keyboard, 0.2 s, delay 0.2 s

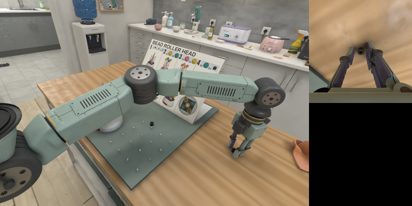R 331 451 377, 0 100 0, 31 1 -95, 29. Base. Camera 470, 3 57 82, 100 -6 0

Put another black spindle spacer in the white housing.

> x22
